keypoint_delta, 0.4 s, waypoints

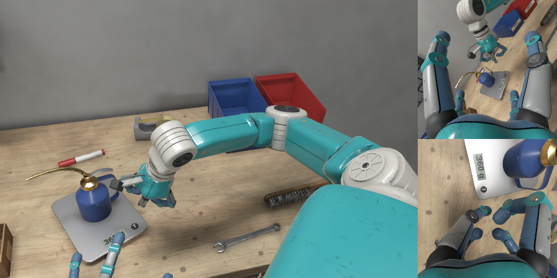R -128 646 538, -36 92 14, 24 -5 97, 6, tips 0 0 123, 19 0 91, 0 20 91, -20 0 91. L -119 528 302, 19 7 98, 98 5 -19, 126, tips 0 73 123, 73 0 123, 0 -73 123, -73 0 123. Camera 777, 2 65 76, 100 -3 0

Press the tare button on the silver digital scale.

R502493499500501495502500504t500500501i500500500m500500501r500500500 L500500500
